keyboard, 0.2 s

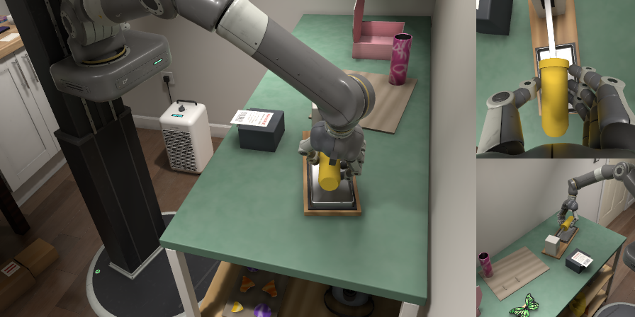R 160 649 812, 1 88 47, 96 12 -25, 46, tips 0 -38 176, 30 31 179, 0 32 178, -30 28 179. Base. Camera 750, -6 60 79, 99 10 0

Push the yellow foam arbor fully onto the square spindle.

> d3 w2 i2 q3 x15
